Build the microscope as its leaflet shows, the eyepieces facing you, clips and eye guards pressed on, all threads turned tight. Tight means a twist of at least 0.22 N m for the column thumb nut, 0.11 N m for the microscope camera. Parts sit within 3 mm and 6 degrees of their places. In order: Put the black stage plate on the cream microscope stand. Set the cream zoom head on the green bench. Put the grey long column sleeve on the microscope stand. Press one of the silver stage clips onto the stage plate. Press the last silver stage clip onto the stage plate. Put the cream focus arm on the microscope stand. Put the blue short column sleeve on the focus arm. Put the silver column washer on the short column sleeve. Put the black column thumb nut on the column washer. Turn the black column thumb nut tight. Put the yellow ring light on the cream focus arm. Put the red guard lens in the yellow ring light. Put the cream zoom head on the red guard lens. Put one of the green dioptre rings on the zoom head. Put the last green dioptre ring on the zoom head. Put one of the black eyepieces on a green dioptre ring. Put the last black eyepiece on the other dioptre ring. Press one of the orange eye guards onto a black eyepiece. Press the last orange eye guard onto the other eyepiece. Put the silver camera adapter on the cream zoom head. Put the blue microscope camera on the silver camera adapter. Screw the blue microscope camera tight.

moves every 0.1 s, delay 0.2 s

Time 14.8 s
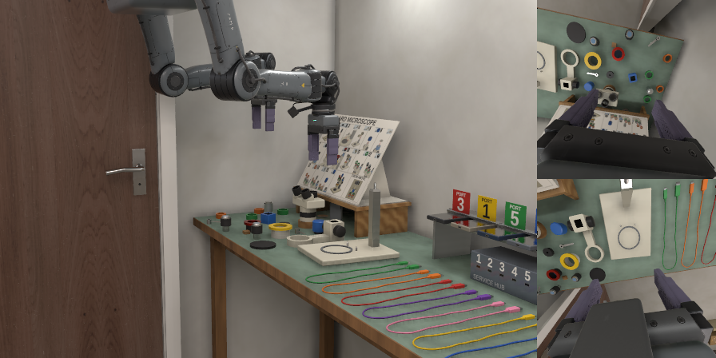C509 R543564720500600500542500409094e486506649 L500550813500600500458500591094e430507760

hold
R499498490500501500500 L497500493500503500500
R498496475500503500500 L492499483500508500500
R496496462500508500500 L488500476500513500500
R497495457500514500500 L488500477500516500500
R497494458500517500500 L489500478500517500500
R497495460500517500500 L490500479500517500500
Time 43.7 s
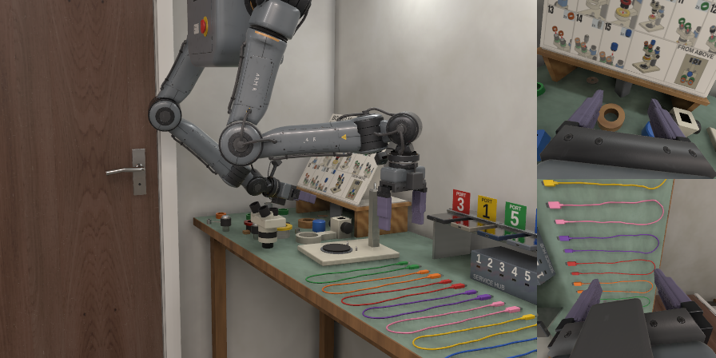C509 R579586617500600500418500443094e490540624 L537607805581531550554497416079e428531750

L506508504
L502503501
hold
hold
L511504506500500500491
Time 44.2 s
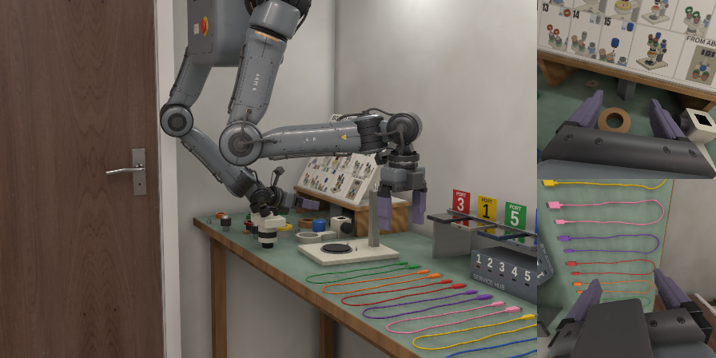C509 R579586617500600500418500443094e490540624 L540612808581527552554500416079e436535752

L523508513
L533510519500501500500
L536512521e537510521
L534511521
L530509519
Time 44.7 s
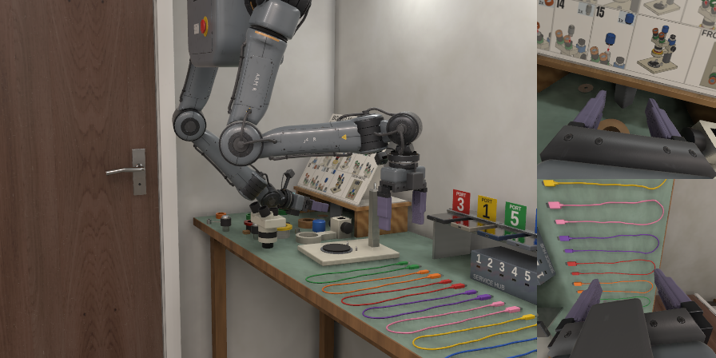C509 R579586617500600500418500443094e490540624 L551616814582526551553500415070e445539756

L523508514
L516506510
L508503505
L502501501
hold
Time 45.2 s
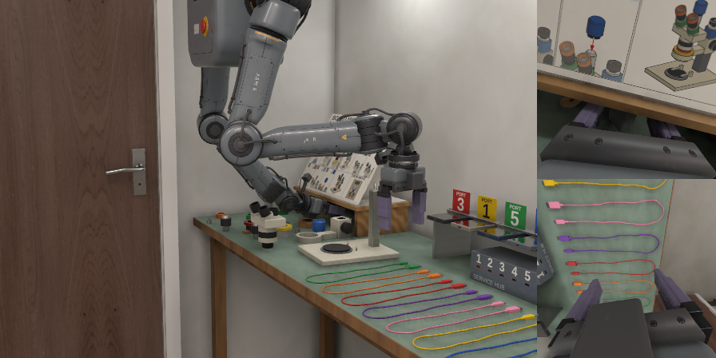C509 R579586617500600500418500443094e490541624 L564620822582526551553500415070e463542763

hold
L500500501500500500460
L500500501500500500460
L500500500500500500460
hold
L500500500500500500460
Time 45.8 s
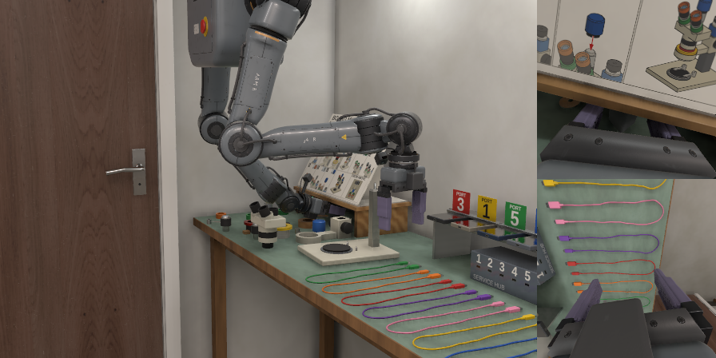C509 R579586617500600500418500443094e490541624 L564620823582527551553500415070e464542763

L500500500500500500490
L499500500500500500490
L492499500500500500490
L484497503
L475498510
L470499517
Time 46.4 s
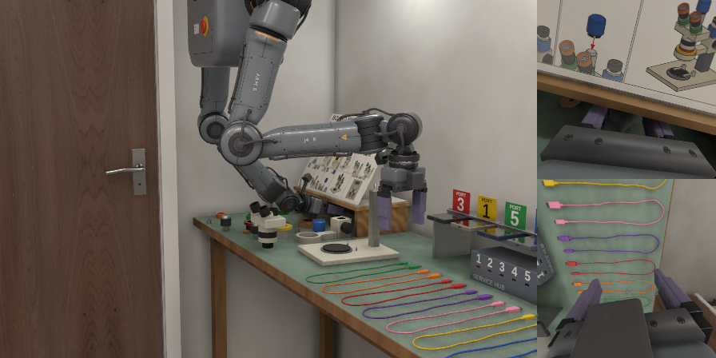C509 R579586617500600500418500443094e490541624 L563620822582527551553500415055e463542763

L466499517
L465499512
L465500507
L467499503
L469496498
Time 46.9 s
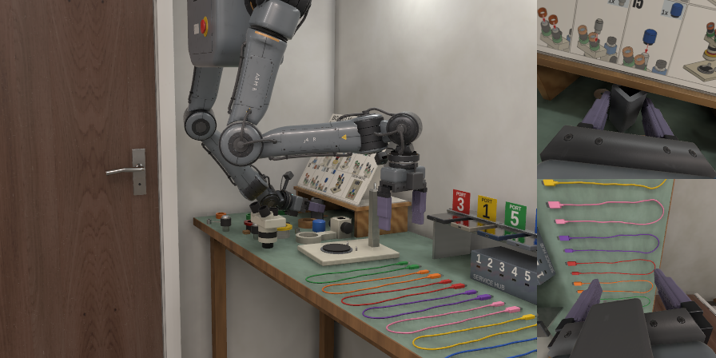C509 R579586617500600500418500443094e490541624 L546619829582527551553500415055e451539767

L472495493e477493491
L477497493
L482499496
L486499498
L489499498
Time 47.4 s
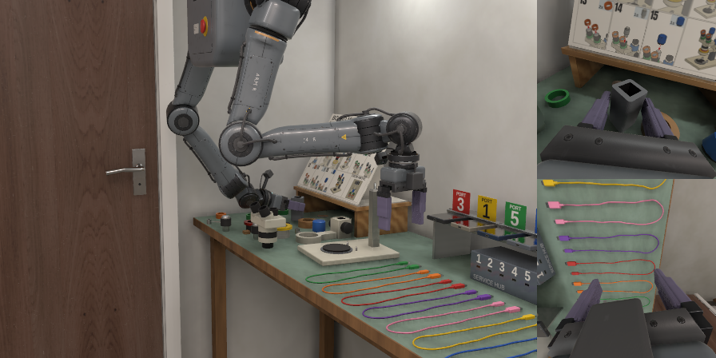C509 R579586617500600500418500443094e490540624 L530618828582527551553500415055e439535764

L494500499
L499500500500499499500
hold
L500500500500500500500
hold
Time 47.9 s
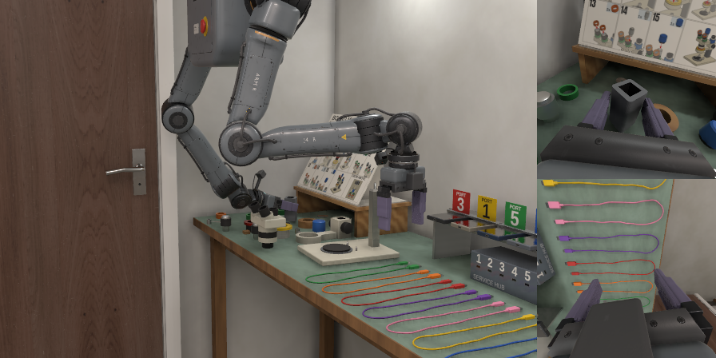C509 R579586617500600500418500443094e490540624 L525618827582526551553500415055e436534763

L499502500
L500504499
L500506499
L500505500
L500503500
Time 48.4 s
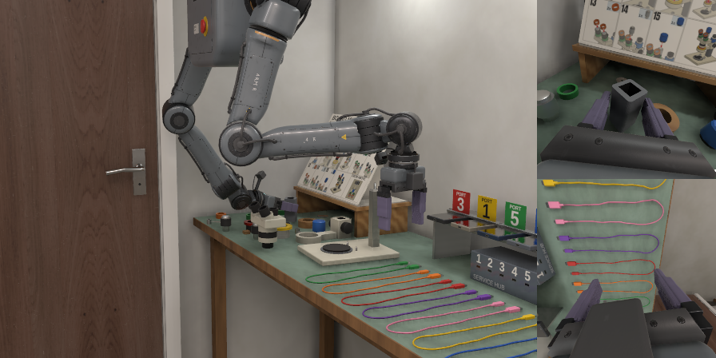C509 R579586617500600500418500443094e490540624 L525619827582527551553500415055e437534763

L500501500
hold
hold
L500500500500501500510
L500500500500501500507
hold
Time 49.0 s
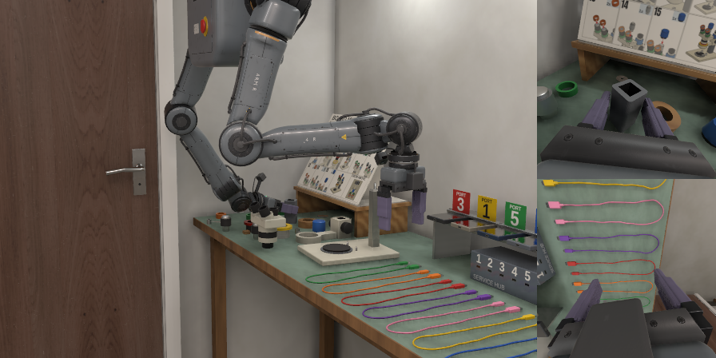C509 R579586617500600500418500443094e490540624 L525620827582526551553500415055e438535763

hold
hold
hold
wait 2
L494498497
L485495491
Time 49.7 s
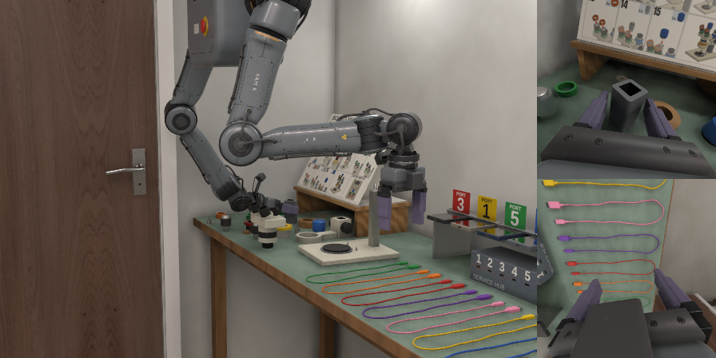C509 R579586617500600500418500443094e490540624 L525620827582526551553500415062e438534764

L477490485499499501500
L474484483497498502500
L481483487494496504500
L494486495490494506500
L504490499488491507500e485490494
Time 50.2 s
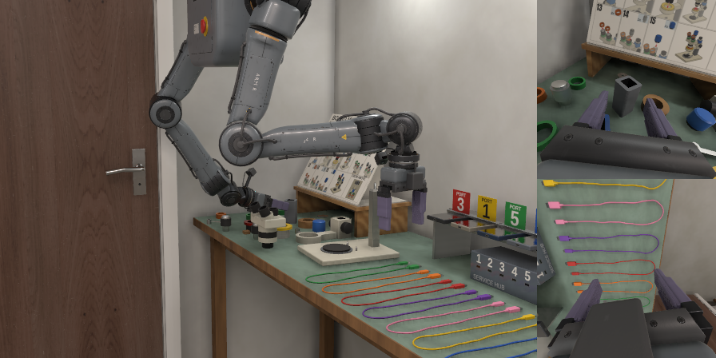C509 R579586617500600500418500443094e490540624 L515615821580531552555498416062e427529760

L506491500487490508500e490494492
L505492498487489508500e494496493
L504492499488489508500
L505493499489488508500
L505493499490487508500
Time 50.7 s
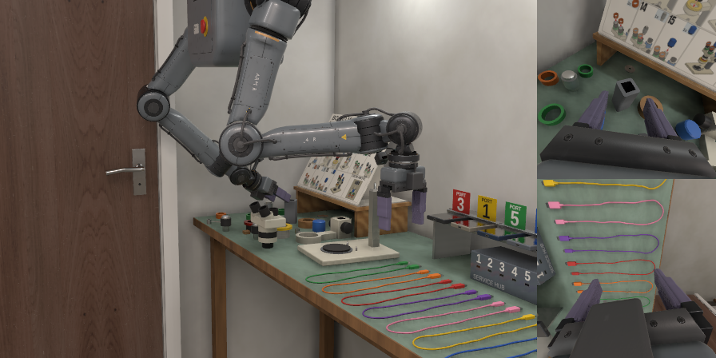C509 R579586617500600500418500443094e490541624 L516609820564554555570489429062e419524757

L505492498490486508500
L505492498491486508500
L505493498492485509500
L505493498493485509500
L506493498493485508500
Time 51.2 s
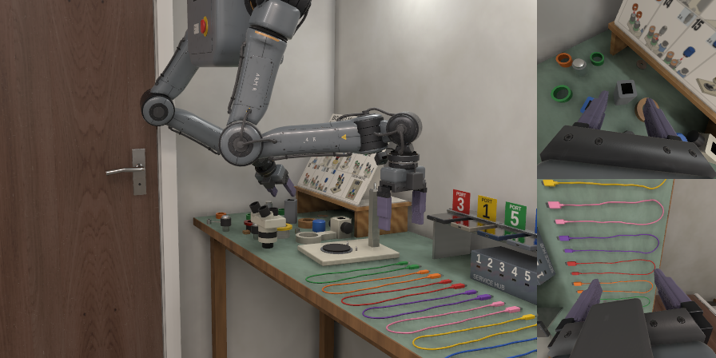C509 R579586617500600500418500443094e490540624 L519605819540572557587490452062e422527753

L507496498494484508500
L507503499496487507500e526513516
L504512503498493504500e516506518
L499513506500497502500
L499507503
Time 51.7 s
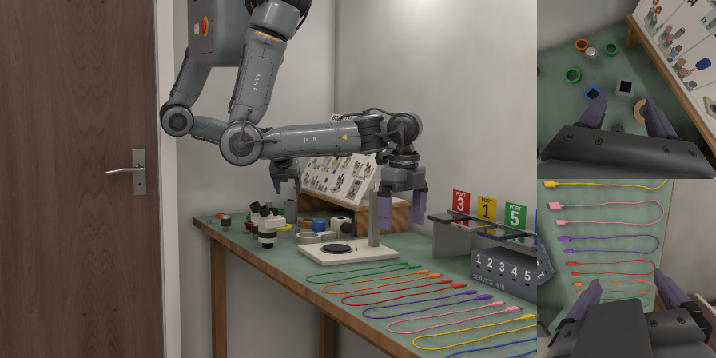C509 R579586617500600500418500443094e490540624 L523604818514582556597499476062e436535754

hold
hold
hold
L502509506499500500495
L504519513
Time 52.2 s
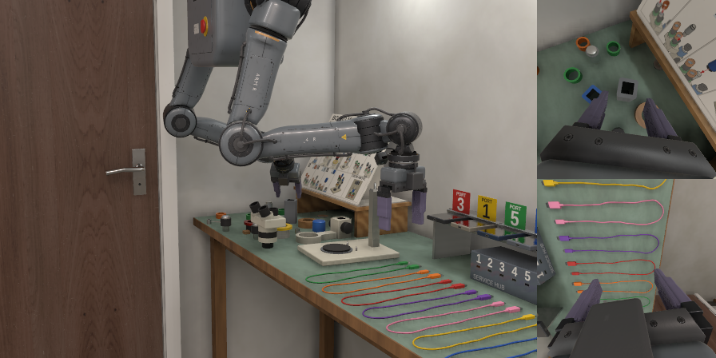C509 R579586617500600500418500443094e490540624 L522607819513582556598500478062e438536756

L504523516500500500500
L503523515
L503519513
L502514510
L502507505
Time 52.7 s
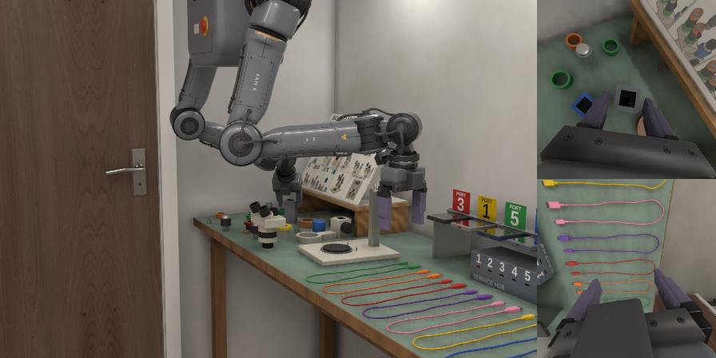C509 R579586617500600500418500443094e490540624 L524617826512582556598500478057e444538757

hold
hold
L500500500500500500460
L499500500500500500460
L500500500500500500460
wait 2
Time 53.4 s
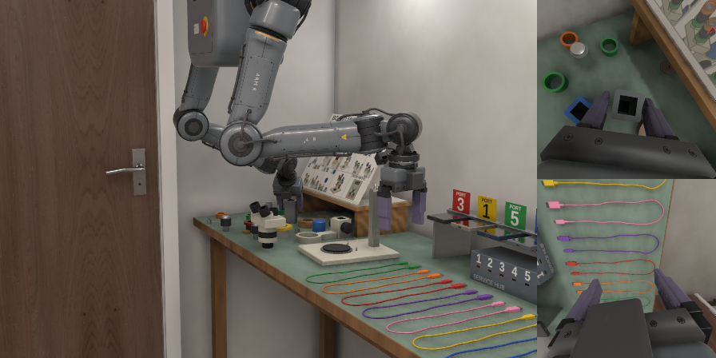C509 R579586617500600500418500443094e490540624 L525620828513582556598500478057e446539758

L500499500500500500460
L500497500500500500490
L500487500500500500490e495499497
L500474500500501500490e491497498
L504462497500502500500e487495503
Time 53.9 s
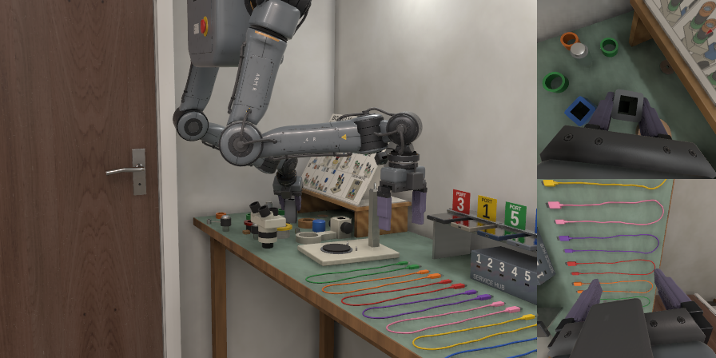C509 R579586617500600500418500443094e490540624 L525619828513582556597500478044e446539758

L508454494499504501500e487494507
L516453488498508501500
L524456483498511501500e493493519
L532463477498512501500e500494527
L537469473498513501500
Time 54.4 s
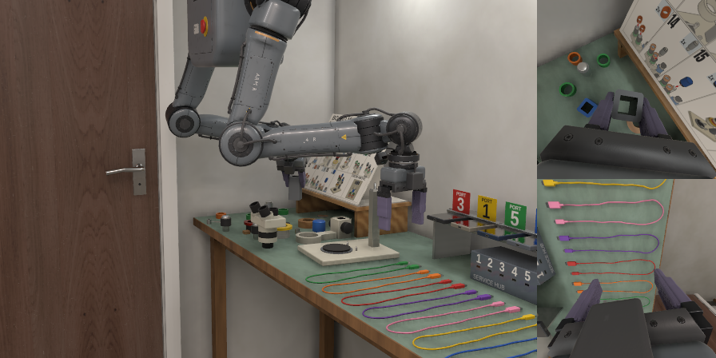C509 R579586617500600500418500443094e490541624 L530596824517583552595500469044e440536760

L541476469498513501500
L543482466498513501500
L542484465498513500500
L540484463498514500500
L536484459499514500500
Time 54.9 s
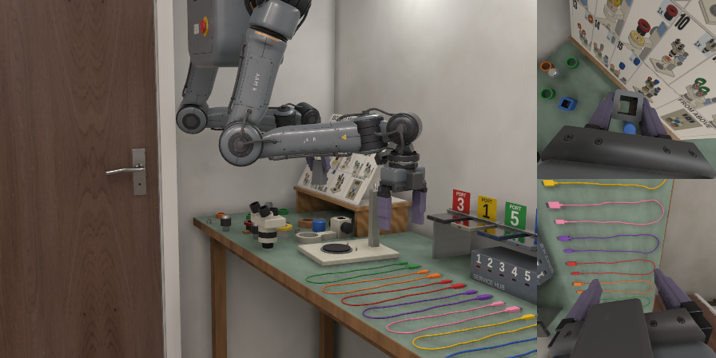C509 R579586617500600500418500443094e490541624 L551582808527586544585501447044e446534775

L534484457499513499500
L531484456499513499500
L528484453499513499500
L524483451500514499500
L521483450501514498500
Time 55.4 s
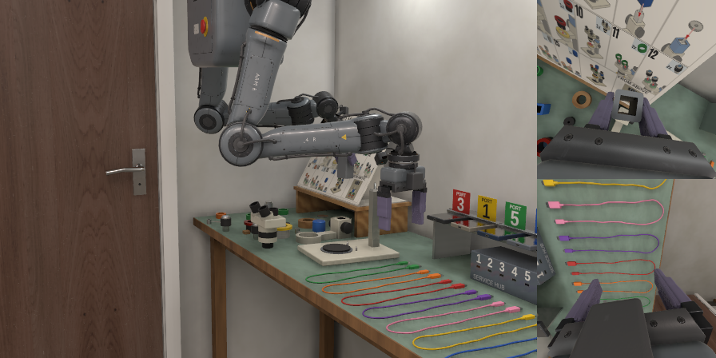C509 R579586617500600500418500443094e490541624 L570573784538586535568500427044e460535782

L517484449501513498500
L514484448500513498500e531495509
L512485446500513498500e533494507
L510486445501513498500e535493506
L508490447501510498500
